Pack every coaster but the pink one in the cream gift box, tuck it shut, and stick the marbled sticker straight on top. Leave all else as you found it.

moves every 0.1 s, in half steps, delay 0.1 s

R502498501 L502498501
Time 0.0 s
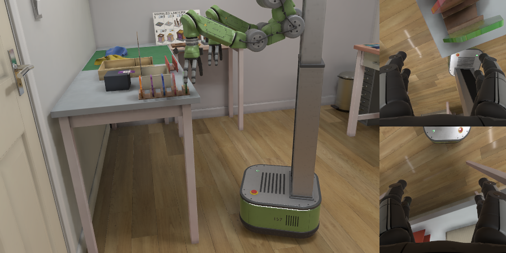C522 R531595717500600500473500404126t518426647i518574647m482574647r482426647e602560730 L499595628500600500527500596126t518574647i518426647m482426647r482574647e571558636

R502494501 L503494500
R503482500e500484500 L503482500e500484500
R503468500e500470500 L503468500e500470500
R502454501e500456500 L502452501e497458500
R503448502e500450500 L502446501e497454500
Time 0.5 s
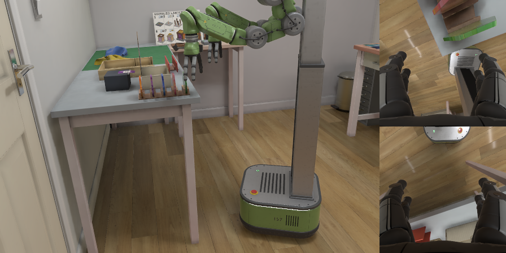C522 R531589717500600500473500404126t518426647i518574647m482574647r482426647e602554730 L499589628500600500527500596126t518574647i518426647m482426647r482574647e571552636

R503450502e500450500 L502448501e498454499
R503454500e500454500 L503454500e500456500
R503454500e500456500 L502456501e500456500
R502456501e500458500 L502456501e500456500
R502458501e500458500 L503456502e500456500
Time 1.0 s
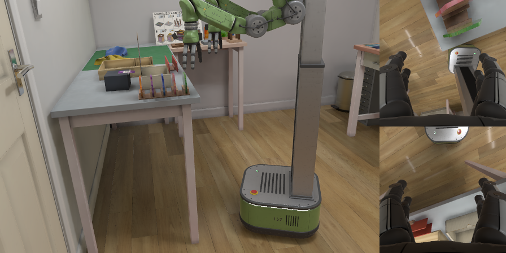C522 R531577717500600500473500404126t518426647i518574647m482574647r482426647e602542730 L499577628500600500527500596126t518574647i518426647m482426647r482574647e571540636

R503458500e500458500 L504456501e502456501
R503462500e500464500 L503464500e503460500
R502476501e500478500 L503478500e503472500
R502492501 Le500490500
hold
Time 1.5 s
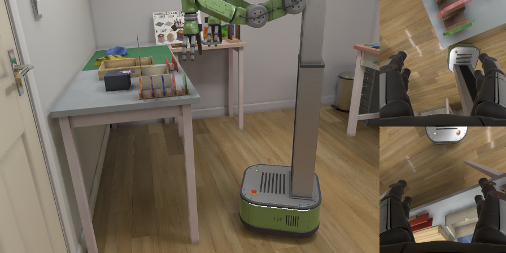C522 R531569717500600500473500404126t518426647i518574647m482574647r482426647e602534730 L499570628500600500527500596126t518574647i518426647m482426647r482574647e572532636

hold
hold
hold
R487494511496486502500t500505500i500495500m500495500r500505500 L502498501500512500500t500495500i500505500m500505500r500495500
R470492525493470503500t500510500i500490500m500490500r500510500 L499498502500526500500t500489500i500511500m500511500r500489500
